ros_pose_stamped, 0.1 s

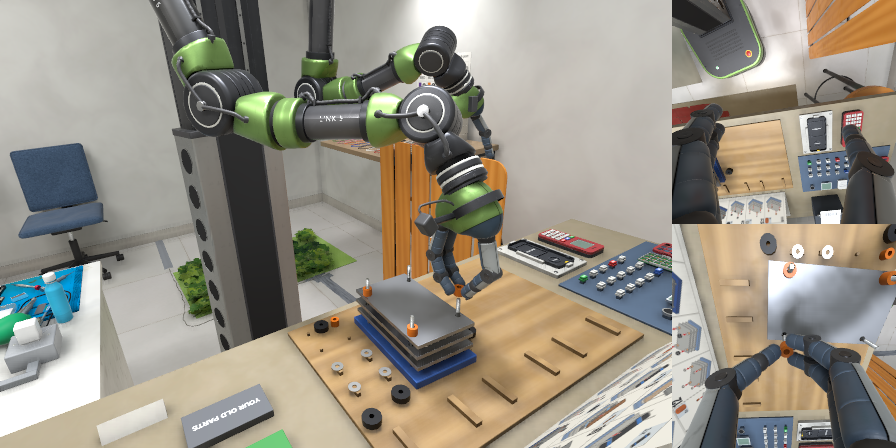R 598 -34 130, -4 0 -100, -99 10 4, 5, tips 0 -11 145, 12 10 146, -12 10 146. L 371 320 222, 0 0 -100, 44 90 0, 126, tips 0 75 145, 12 -74 147, -12 -74 147. Base. Camera 857 -473 429, -71 60 -37, 66 75 -7
right_pose: {position: {x: 0.5984, y: -0.0339, z: 0.1300}, orientation: {x: 0.670, y: -0.742, z: -0.013, w: 0.013}}
right_gripper: {position: 0.0047}
right_thumb: {thumb_x: 0.0000, thumb_y: -0.0115, thumb_z: 0.1446}
right_index: {index_x: 0.0115, index_y: 0.0103, index_z: 0.1455}
right_middle: {middle_x: -0.0115, middle_y: 0.0104, middle_z: 0.1458}
left_pose: {position: {x: 0.3709, y: 0.3202, z: 0.2216}, orientation: {x: -0.228, y: -0.974, z: -0.002, w: 0.001}}
left_gripper: {position: 0.1261}
left_thumb: {thumb_x: 0.0000, thumb_y: 0.0752, thumb_z: 0.1454}
left_index: {index_x: 0.0115, index_y: -0.0741, index_z: 0.1465}
left_middle: {middle_x: -0.0115, middle_y: -0.0741, middle_z: 0.1465}
base: {forward: 0.0000, left: 0.0000, turn_left: 0.000}

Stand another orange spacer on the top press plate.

right_pose: {position: {x: 0.5987, y: -0.0345, z: 0.1202}, orientation: {x: 0.670, y: -0.742, z: -0.013, w: 0.013}}
right_gripper: {position: 0.0000}
right_thumb: {thumb_x: 0.0000, thumb_y: -0.0082, thumb_z: 0.1435}
right_index: {index_x: 0.0115, index_y: 0.0076, index_z: 0.1446}
right_middle: {middle_x: -0.0115, middle_y: 0.0074, middle_z: 0.1448}
left_pose: {position: {x: 0.3710, y: 0.3203, z: 0.2215}, orientation: {x: -0.228, y: -0.974, z: -0.002, w: 0.001}}
base: {forward: 0.0000, left: -0.0001, turn_left: 0.000}
